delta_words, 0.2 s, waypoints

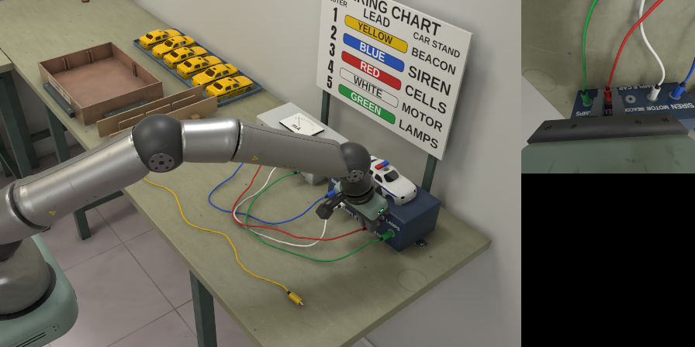R 234 869 919, 29 93 22, -60 0 80, 12. Camera 919, 0 62 78, 100 0 0

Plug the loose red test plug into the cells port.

R right 8 away 5 tipaway 0 close 12
